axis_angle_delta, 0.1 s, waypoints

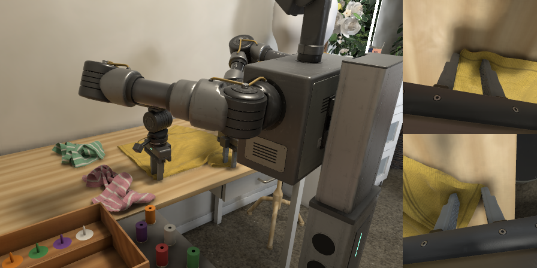R 344 -86 795, 3 -1 -100, -98 17 -3, 37. L 467 172 794, 5 -1 -100, 98 -21 5, 34. Base. Camera -342 852 1392, 61 -69 -39, -74 -68 4

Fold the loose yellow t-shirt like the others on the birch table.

right position: 0.0 0.0 -0.3; rotation: 0.54 -0.84 -0.08 0.3; gripper: 3.7
left position: 0.0 -0.1 -0.4; rotation: -0.26 0.97 -0.05 0.5; gripper: 3.1
base: 0.1 0.0 0.0
